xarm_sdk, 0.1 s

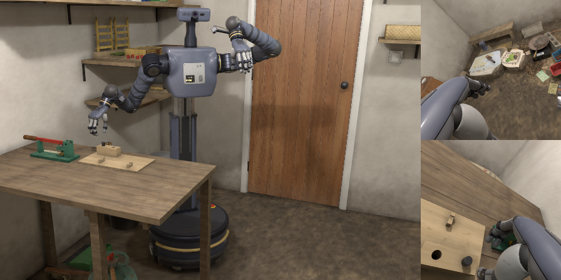R 207 -532 930, 1 0 -100, 58 -82 1, 42, tips 15 18 125, 23 75 125, 6 76 125, -10 40 66, -22 39 60. L 560 69 1280, 0 0 -100, -100 0 0, 96, tips 15 12 123, 21 -106 124, 4 -106 125, -13 -107 122, -28 -104 102. Base. Camera 2286 -678 1522, -90 32 -30, 33 94 2
right.set_servo_cartesian([207.0, -532.3, 930.5, 179.7, -0.2, 35.2])
right.set_gripper_position(375)
right.move_thumb(14.6, 18.1, 124.7)
right.move_index(23.3, 75.3, 125.2)
right.move_middle(6.2, 75.5, 125.1)
right.move_ring(-10.0, 39.9, 66.0)
right.move_little(-21.5, 38.8, 59.7)
left.set_servo_cartesian([560.4, 69.2, 1280.0, 180.0, 0.0, -90.0])
left.set_gripper_position(850)
left.move_thumb(15.1, 12.0, 123.1)
left.move_index(21.1, -105.7, 124.2)
left.move_middle(4.0, -106.2, 125.3)
left.move_ring(-12.5, -106.9, 121.6)
left.move_little(-28.1, -104.4, 102.2)
base.move(0.0, 0.0, 0.0)

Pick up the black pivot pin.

right.set_servo_cartesian([211.1, -517.7, 911.3, 180.0, -0.3, 34.5])
right.set_gripper_position(374)
right.move_thumb(15.4, 17.4, 124.6)
right.move_index(23.3, 75.4, 125.2)
right.move_middle(6.1, 75.9, 125.0)
right.move_ring(-9.8, 39.9, 65.8)
right.move_little(-21.3, 38.7, 59.7)
left.set_servo_cartesian([560.4, 69.0, 1280.0, 180.0, 0.0, -90.0])
